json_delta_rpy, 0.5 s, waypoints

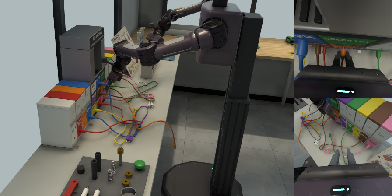R 443 -301 1014, 43 51 -74, 76 -64 0, 24. L 618 8 877, 45 -1 -89, -1 -100 0, 14. Base. Camera 183 1608 1620, 11 -89 -44, -99 -15 5

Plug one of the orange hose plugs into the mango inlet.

{"right": {"position": {"x": -0.6, "y": 0.0, "z": 0.2}}, "left": {"position": {"x": -2.1, "y": -0.1, "z": 0.1}, "rotation": {"roll": 0.1, "pitch": 0.2, "yaw": 0.0}, "grip": 0.05}, "base": {"forward": -0.2, "left": 0.0, "turn_left": 0.0}}
